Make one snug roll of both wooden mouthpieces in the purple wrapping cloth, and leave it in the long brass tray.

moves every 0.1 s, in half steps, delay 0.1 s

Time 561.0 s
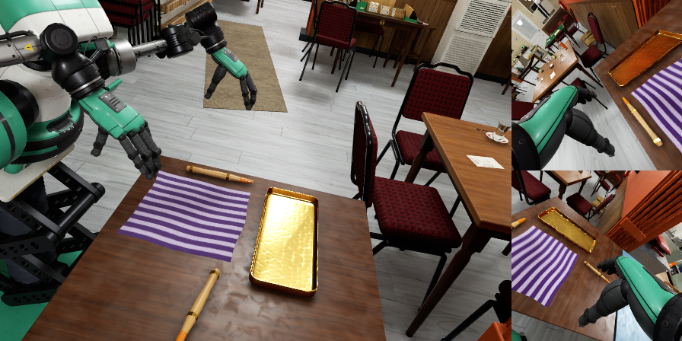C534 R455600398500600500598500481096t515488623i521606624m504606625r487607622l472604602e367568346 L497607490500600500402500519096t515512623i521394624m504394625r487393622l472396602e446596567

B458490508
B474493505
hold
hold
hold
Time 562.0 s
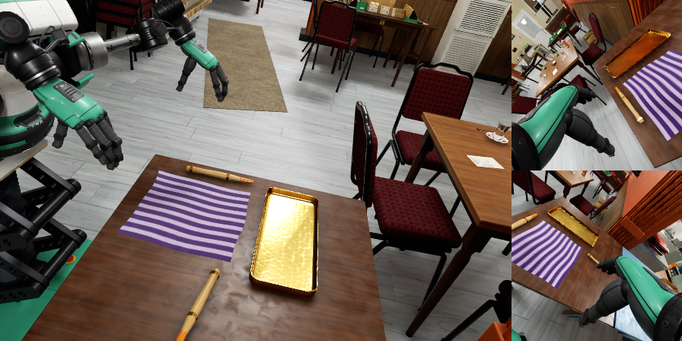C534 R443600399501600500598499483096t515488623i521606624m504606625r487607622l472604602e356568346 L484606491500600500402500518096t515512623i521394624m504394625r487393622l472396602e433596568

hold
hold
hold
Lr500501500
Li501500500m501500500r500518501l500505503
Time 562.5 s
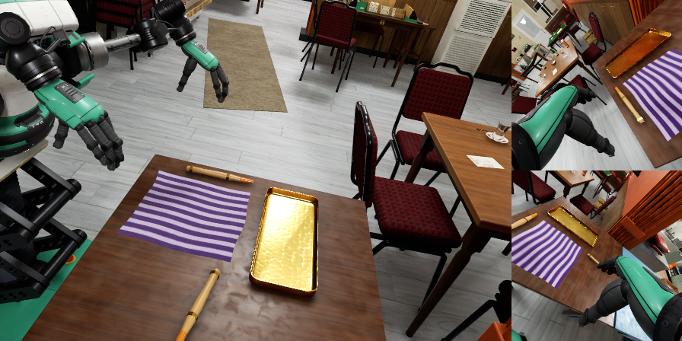C534 R443600399501600500598499483096t515488623i521606624m504606625r487607622l472604602e356568346 L484606491500600500402500518096t515512623i521394624m504394625r487393622l472396602e433596568

Li502500500r500547490l503533506
Li502500500m502500500r502562461l507560489
Lr503543450l507557460
Lr502517458l502529455
Lr501502481l501505470
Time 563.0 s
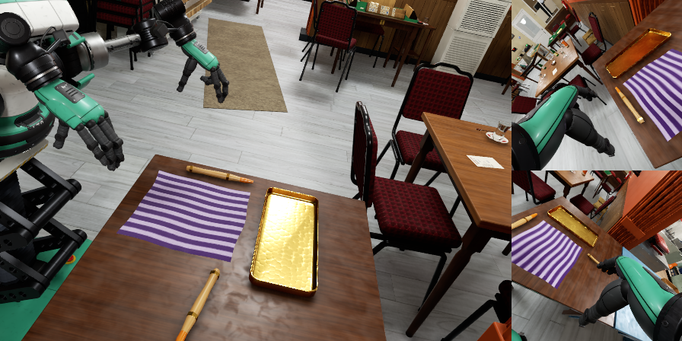C534 R443600399501600500598499483096t515488623i521606624m504606625r487607622l472604602e356568346 L484606491500600500402500518096t515512623i523394624m506394625r490459573l478463571e433596568

Ll501499491
Lr500500498l501500498
Rr500499500 Ll501500498
Ri501500500m501500500r500482501l500495503 Lr500500499
Ri502500500r501452490l503467506
Ri502500500m502500500r502438461l507440489 Ll500499499
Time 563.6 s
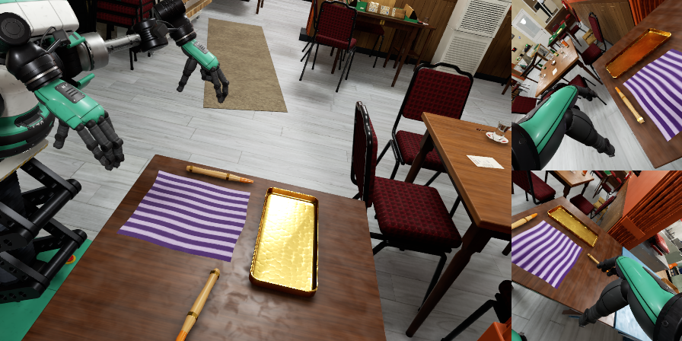C534 R443600399501600500598499483096t515488623i522605624m505606625r488584622l473593607e356568346 L484606491500600500402500518096t515512623i523394624m506394625r490460566l479462560e433596568

Rr502457449l507443460
Rr501483462l502471455
Rr501498481l500496471
Rl500502489
Rr500500495l501500496
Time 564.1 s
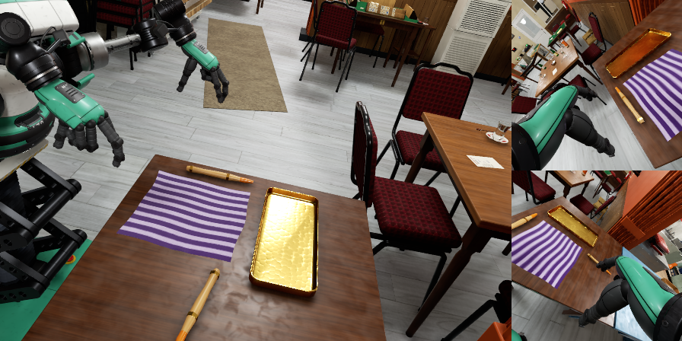C534 R443600399501600500598499483096t515488623i523606624m506606625r490540568l478539562e356568346 L484606491500600500402500518096t515512623i523394624m506394625r490460566l479461560e433596568

R501498496l501500498
R505492483503504496500
R512482463503508492500
R517474442506512489500
R523468421508514485500e481546479
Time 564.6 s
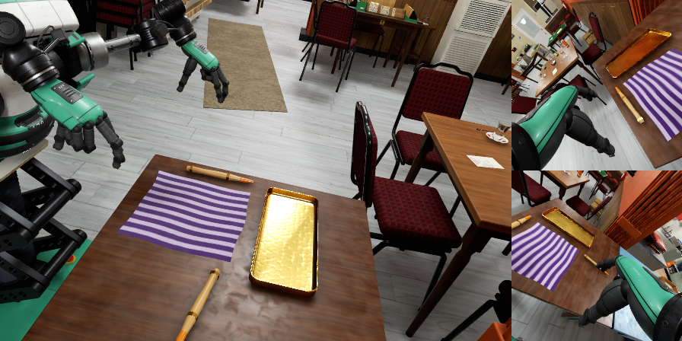C534 R445597392505600502597495478096t515488623i523606624m506606625r490540566l479539560e355572343 L484606491500600500402500518096t515512623i523394624m506394625r490460566l479461560e433596568

R524468400511518481500e480560475
R525474382511520481500e484572473
R524486370513522484500e492586470
R528504363514522486500e502594474
R532524363516522488500e514602478
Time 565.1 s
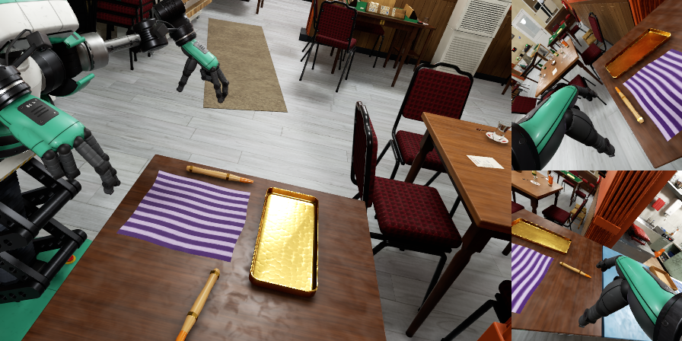C534 R452592363521597512591485461096t515488623i523606624m506606625r490540566l479539560e352592336 L484606491500600500402500518096t515512623i523394624m506394625r490460566l479461560e433596568

R536548372515520492500e535610481
R547568392512516498500e554612490
R560586416512512504500e565606500
R573592449507506507500e581592511
R584600481504500511500e594584521
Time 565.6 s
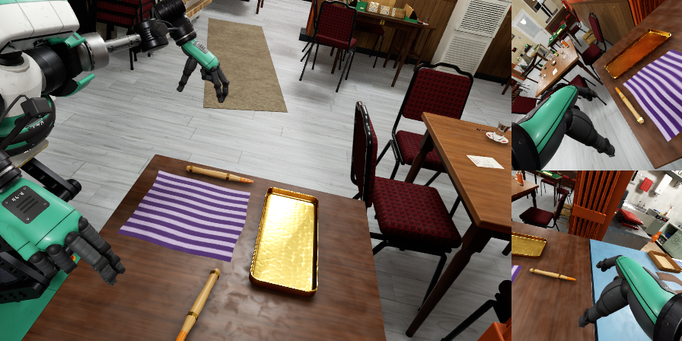C534 R465609338524595522585490448096t515488623i523606624m506606625r490540566l479539560e366618335 L484606491500600500402500518096t515512623i523394624m506394625r490460566l479461560e433596568

R595594513498494514500e605568529
R601584540494488515500e610552537
R600568560488486514500e609536543
R593550575484484514500e604520549
R582536582482484513500e595508549
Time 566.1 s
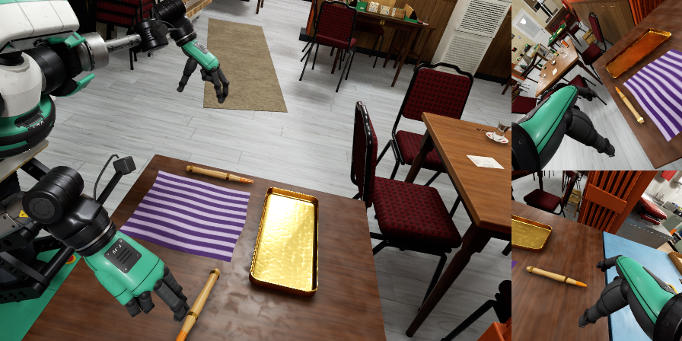C534 R489629348509598518590500457096t515488623i523606624m506606625r490540566l479539560e392630344 L484606491500600500402500518096t515512623i523394624m506394625r490460566l479461560e433596568

R572522582480482511500e583500550
R561512576479484507500
R548502566481486505500
R534498552485490504500
R523496534490494502500
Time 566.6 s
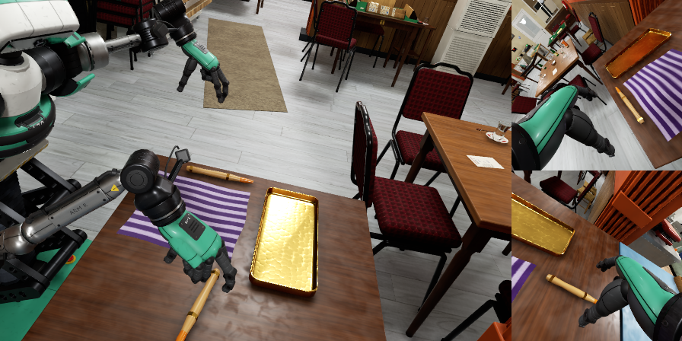C534 R503632365500600503595501469096t515488623i523606624m506606625r490540566l479539560e409628355 L484606491500600500402500518096t515512623i523394624m506394625r490460566l479461560e433596568

R511498518494498499500
R503500507496498499500
R500500502
R500498500500500500500
hold
Rt500501500i500497501m500499500 Lt500499500i501503501m500501500
Rt500506501i500490501m500493500 L502506498500506500500t500494501i501510501m500507500
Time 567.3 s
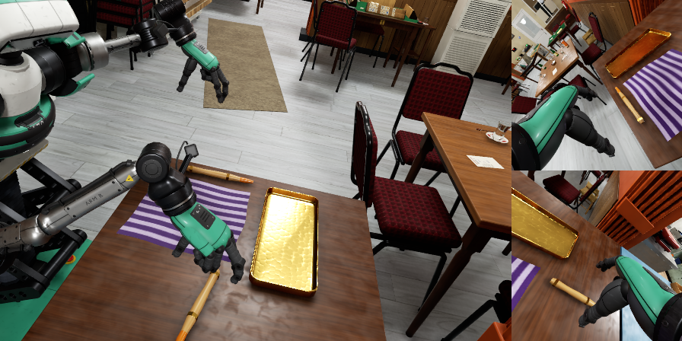C534 R505632367500600500595500470096t515488623i523606624m506606625r490540566l479539560e411628357 L484606491500600500402500518096t515512623i523395624m506394625r490460566l479461560e433596568

R498500500t500512501i500486501m500488500 L507514495500514500500t500488501i500515501m500512500
R498504500t500514501i501488500m500488500 L511524492500524500500t500486501i500512500m500512500
R500506500t500511500i501489500m500488500 L516530490500532500500t500488500i500511500m500512500
R500508500t500510500i500489500m500488500 L518536489500538500500t500489500i500511500m500512500
R500510502t500512500i500489500m500488500 L518538489500540500500t500488500i500511500m500512500
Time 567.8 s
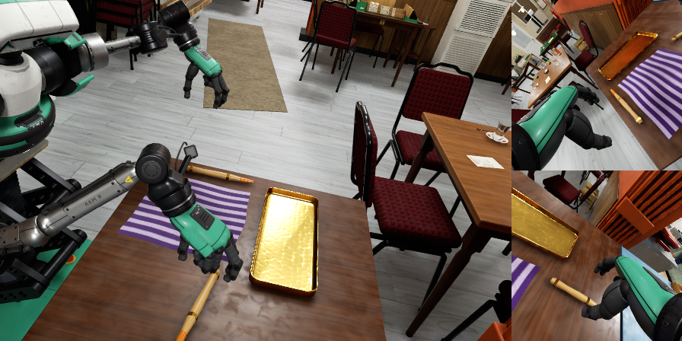C534 R505633367500600500595500470069t515504624i524587626m506590625r490540566l479539560e411628357 L487611489500600500407500536069t515496624i524414626m506410625r490460566l479461560e432600569

R498512502t500513500i500490500m500488500 L518538487498540500500t500487500i500510500m500512500
R498514500t500510500i500495500m500495500 L518536487498540498500i500505500m500505500
R500516498t500503500i500496500m500495500 L518538487500540498500t500497500i500503500m500505500
R500518500t500502500m500496500 L518538487500538500500t500498500m500503500
R500520500t500504499i500496499m500496499l500500499 L518538487500538500500t500496499i500505499m500504499r500500499
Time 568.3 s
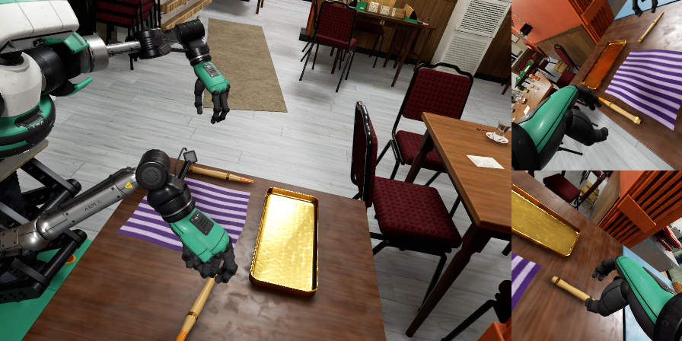C534 R505636367500600500595500470044t515517624i524575626m506577625r490540566l479539560e409630356 L491621486500600500425500566044t515482624i524425626m506423625r490460566l479461560e433605569

R498522500t500499500i500499500m500499500 L516538486498540500500t500501500i500501500m500501500e507512493
R498524500t500501500i500501500 L516538488498540500500t499500500
R498526502l501500500 L518536489500538500500t500501500
R500524502t500501500 L518538487500538500500
R500522500 L517538484500540500500
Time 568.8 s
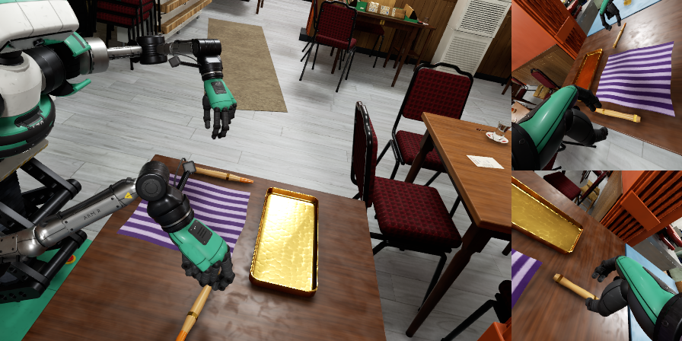C534 R505642367500600500595500470041t515519624i524574625m506575625r490540566l479539559e408633356 L496631483500600500451500587041t515481624i524426626m506425625r490460566l479461559e436609566

R500520500 L516538486500540500500
R500516500 L516536488498540498500
R500512500 L516536486498540500500
R498512500 L518536487500540500500
R498510500 L518538487500540500500
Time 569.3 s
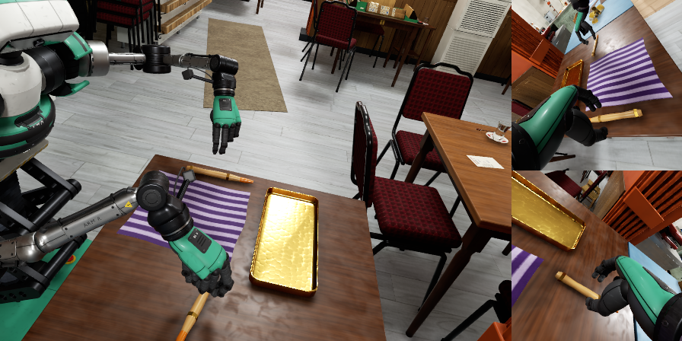C534 R505647367500600500595500470041t515519624i524575625m506575625r490540566l479539559e406635356 L500640479499600499483500599041t515481624i524426626m506425625r490460566l479461559e442614558

R498508500 L516538486500538498500
R500504500 L514534488500534500500e520506465
R500502500 L511524492500528500500
L509514495500516500500
hold
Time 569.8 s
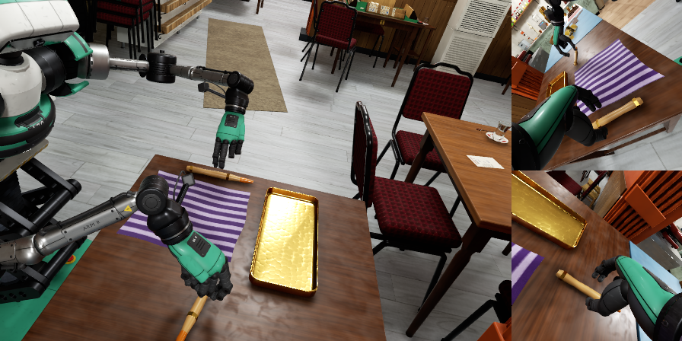C534 R505649367500600500595500470041t515519624i524575625m506575625r490540566l479539559e406636356 L504648477499600500513500599041t515481624i524426626m506425625r490460566l479461559e446616550

hold
L498498502500500498500
hold
hold
R500502500 L500502498
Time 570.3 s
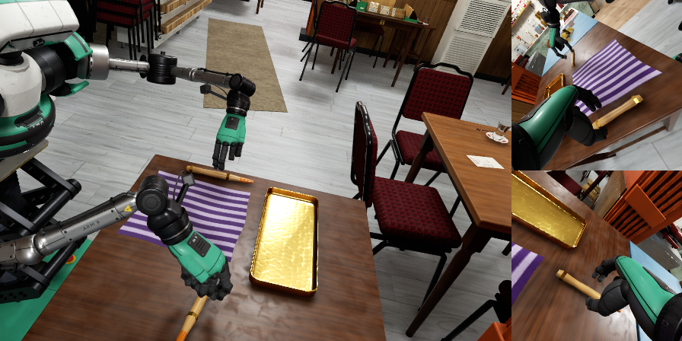C534 R505649367500600500595500470041t515519624i524575625m506575625r490540566l479539559e406636356 L504649476500600500514500599041t515481624i524426626m506425625r490460566l479461559e446616550

R502510500 L500510498
R504522501 L499522496
R506536499502502500500 L499536494
R507544497 L498542490500502500500
R507538497 L497536491
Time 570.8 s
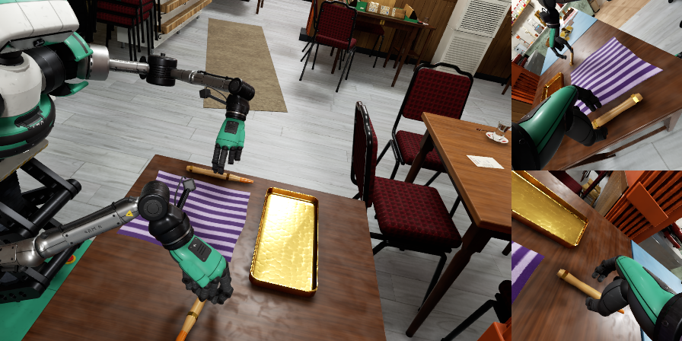C534 R506654367500600501595501469041t515519624i524575625m506575625r490540566l479539559e405638357 L504654475500600500514500599041t515481624i524426626m506425625r490460566l479461559e446619549

R504526499 L499524494
R500514500 L498514498
R498508500 L498510500
L500506500
L502506500
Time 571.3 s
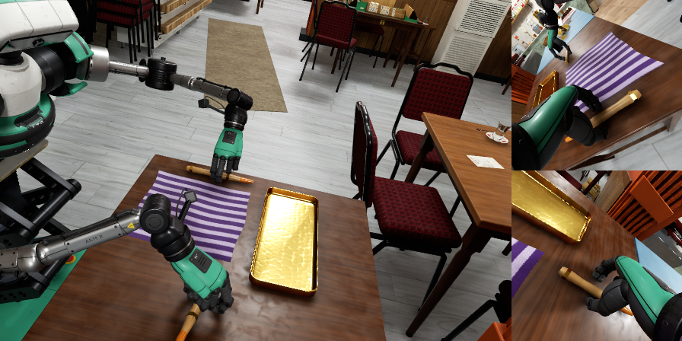C534 R507658367501600501595500469041t515519624i524575625m506575625r490540566l479539559e405639357 L504659474500600500515500599041t515481624i524426626m506425625r490460566l479461559e446621549

Rm501499500 L502506500
Ri500499500
Lm500501500
Lt500500501
hold
hold
Rm499500500
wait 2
R500504500 L500504500
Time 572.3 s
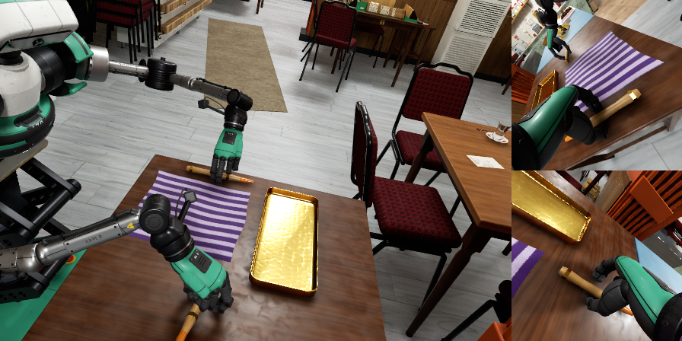C534 R506658367501600501595500469040t515519624i524575625m506574625r490540566l479539559e405639357 L504660474500600500514500599040t515480625i524426626m506426625r490460566l479461559e446621549

R500500500m500499500 L500500500t499498500i500502500m500501500
R500498500t500506500i500493500m500494500 L500498500t500493500i500507500m500507500
Rt500512500i500488500m500488500 Lt500487500i500513500m500512500
Rt500511500i500488500m500488500 Lt500487500i500513500m500512500
Rt500510500m500495500 Lt500496499i500502499m500501499
Rt500499500i500499500 Lt500493498i499502499m500501499r500500499l500500499
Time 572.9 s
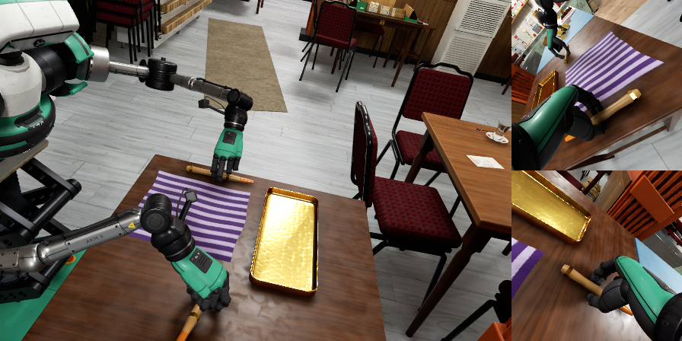C534 R507658367500600501595500469020t515528625i524564626m506563626r490540566l479539559e405639357 L504659474500600500515500599020t515472625i524437626m506437626r490460566l479461559e446621549

Rt500504499i499498499m500498499 Lt501490496i499503498m500502498r500500497l500500497
Rt501508497i499496498m500495498r500500497l500500497 Lt501492498i499505499m500504499
Rt501509497 L500498500t501492498i499506498m500505498r500500497l501500497
Rt501510497i499495499m500495498r500500497 Lr500500497l501499498
Rr500500497l501501498 Lm500504499l501499498
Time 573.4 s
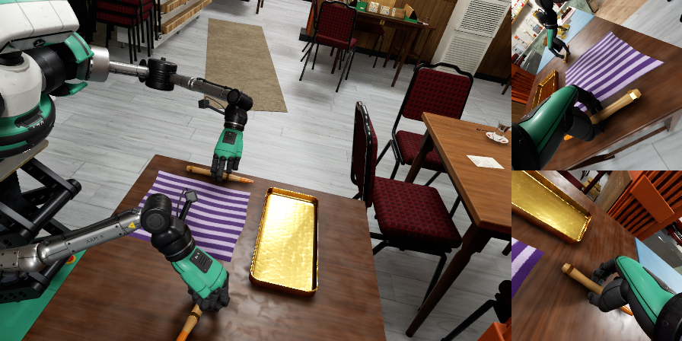C534 R507658367500600501595500469018t515530624i524563625m506563625r490540563l479539557e405639357 L504659474500600500514500599018t515470624i523437625m506436624r490460562l479460556e446621549

Rt500508498l501501498 Li500504499r500500497l500500498
Rr500500497l501501498
Ri500496499r500501497l500500498 Lr500499497l500500498
R498496500 L500496500
R498484500r500501498l500500498 L500484500
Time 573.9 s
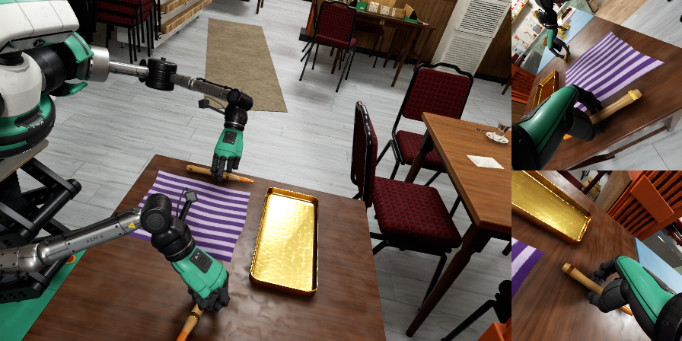C534 R507658367500600501595500469018t515530624i523563625m506562625r490540559l479540554e405639357 L504659474500600500515500599018t515470624i524437625m506437625r491459558l479460553e446621549

R500470502 L500470500r499499499l500499499
R498450512 L503450505
R495446532500498500500r500501499l500501499 L507444509500496500500
R489462567500496498500 L510458512500482500500r500499499l500499499
R483488597500494500500 L510480512500468500500
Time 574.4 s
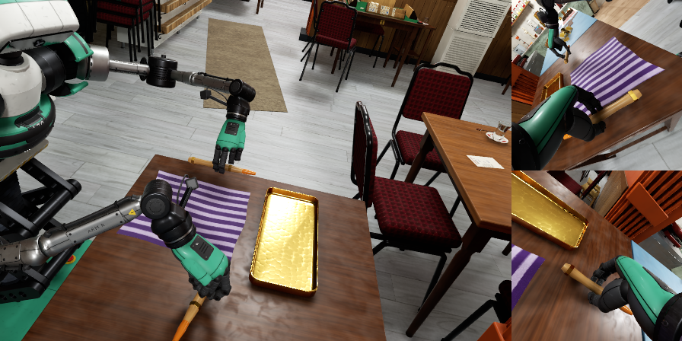C534 R506649371500600501595500470018t515530624i524563625m506562625r490541557l478541552e408636358 L505649475500600500513500599018t515470624i524437625m506437625r490458557l478459552e447617549

R481502608500494500500r500501499 L512492512500462500500
R481502610500494500500 L514494514500462500500e485490528
R479504610500494500500 L514496516500462500500
R479504610500494500500 L516496517500460500500
R481504610500494500500e526506539 L516498517500460500500
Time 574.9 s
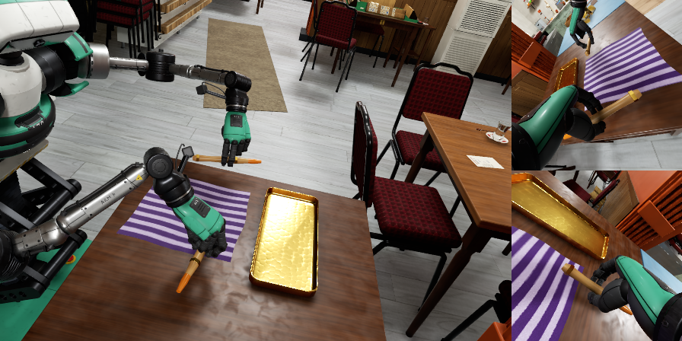C534 R501649398501600500597499475018t515530624i524563625m506562625r490542556l478541551e413641366 L509648479500600500480500598018t515470624i524437625m506437625r490458556l478458551e443615556

R480504612500492500500e528504541 L518500517500462500500
R481502610500492500500e529504547 L518498517500462500500
R481504608e528506551 L515500519500462500500
R482502600500494500500 L515498519500462500500
R484502587 L516498517500462500500
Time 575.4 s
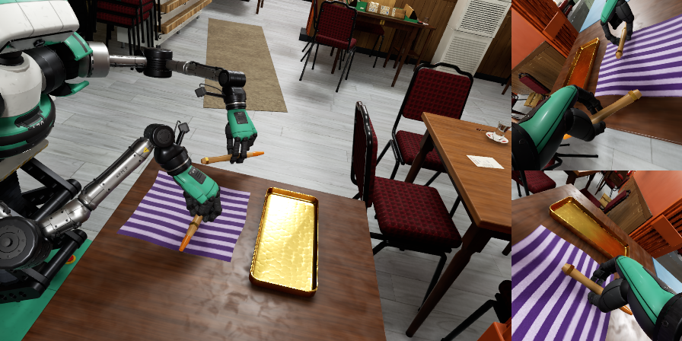C534 R497650425501600500598499480018t515530624i524563625m506562625r490542556l478541551e420642377 L513648483500600500449500586018t515470624i524437625m506437625r490458556l478458551e440614560

R488500563502496500500 L518498517500460498500
R492500537 L516498515502462498500
R498500516 L512498514502470500500
L509498509500480500500
L503500505500488500500
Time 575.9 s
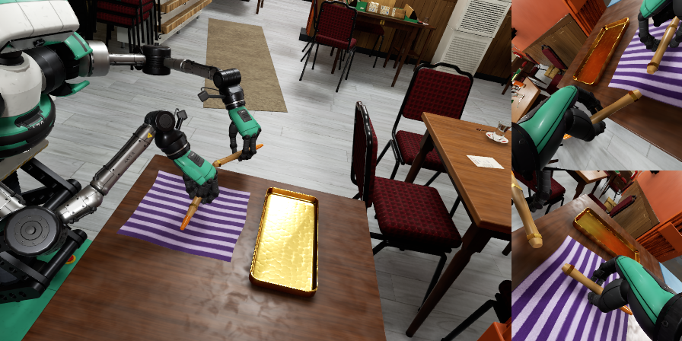C534 R495651437500600501598500482018t515530624i524563625m506562625r490542556l478541551e422642383 L517648487500600500425500567018t515470624i524437625m506437625r490458556l478458551e439613561

hold
hold
hold
hold
R498512500 L500498500500496500500
R498524500 L500498500500488500500
